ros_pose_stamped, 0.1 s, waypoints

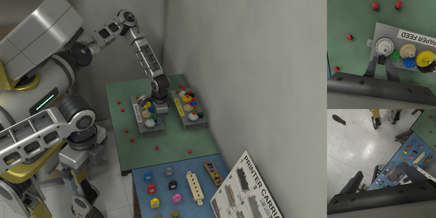R 379 -139 436, 0 0 -100, 0 100 0, 110. L 287 424 64, 0 0 -100, -67 74 0, 27. Base. Camera 733 -484 1129, -30 64 -70, 88 47 5
right_pose: {position: {x: 0.3791, y: -0.1393, z: 0.4364}, orientation: {x: 0.000, y: -1.000, z: 0.000, w: 0.000}}
right_gripper: {position: 0.1100}
left_pose: {position: {x: 0.2866, y: 0.4235, z: 0.0640}, orientation: {x: -0.361, y: 0.933, z: 0.000, w: 0.001}}
left_gripper: {position: 0.0268}
base: {forward: 0.0000, left: 0.0000, turn_left: 0.000}

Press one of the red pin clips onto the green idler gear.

right_pose: {position: {x: 0.3782, y: -0.1402, z: 0.4366}, orientation: {x: 0.000, y: -1.000, z: 0.000, w: 0.000}}
left_pose: {position: {x: 0.2895, y: 0.4231, z: 0.0824}, orientation: {x: -0.361, y: 0.933, z: 0.002, w: 0.001}}
base: {forward: -0.0002, left: -0.0001, turn_left: 0.000}
